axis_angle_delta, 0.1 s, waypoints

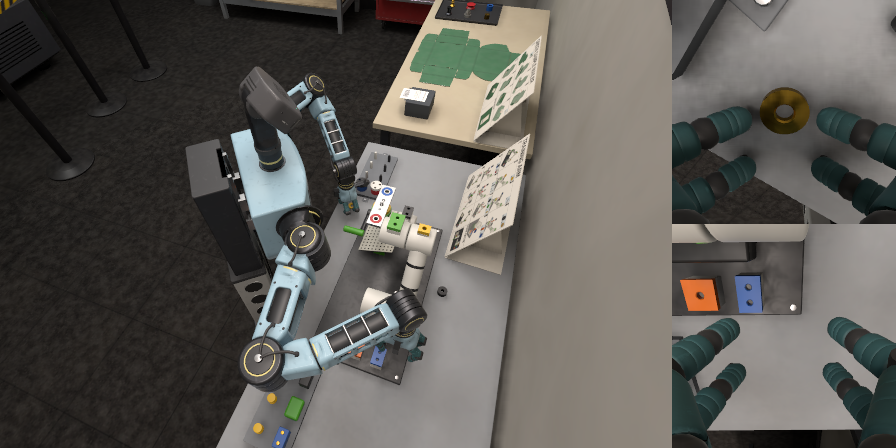R 219 -460 936, 0 0 -100, 76 -64 0, 58, tips 18 -37 131, 19 37 131, -19 37 131, -19 -37 131. L 300 171 737, 0 0 -100, 0 -100 0, 36, tips 19 26 111, 19 -26 110, -19 -26 110, -19 26 110. Base. Camera 18 -739 1896, 15 59 -80, 95 -32 -6

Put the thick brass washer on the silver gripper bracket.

right position: 0.0 0.0 0.1; rotation: -0.43 0.88 -0.22 0.3; gripper: 5.8; thumb: 0.0 -0.1 0.0; index: 0.0 0.0 0.0; middle: 0.0 0.1 0.0; ring: 0.0 -0.1 0.0
left position: 0.0 0.0 0.0; rotation: 0.01 0.99 -0.13 0.3; gripper: 3.1; thumb: 0.0 -0.4 -0.1; index: 0.0 0.5 -0.1; middle: 0.0 0.5 -0.1; ring: 0.0 -0.5 -0.1
base: 0.0 0.0 0.0
